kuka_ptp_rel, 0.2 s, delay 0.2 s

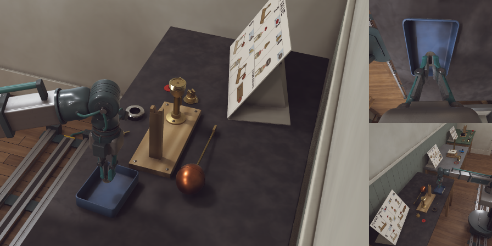R joints -19 103 98 100 0 -102 -71, 657 210 74, 0 0 -100, 100 0 0, 7. Torso joints 488. Camera 1102 -753 1092, -20 75 -63, 95 30 5

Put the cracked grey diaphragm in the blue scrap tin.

PTP_REL {A1 0.00, A2 -0.78, A3 -0.9, A4 -0.9, A5 0.00, A6 0.78, A7 0.00}
GRIP(6.2)
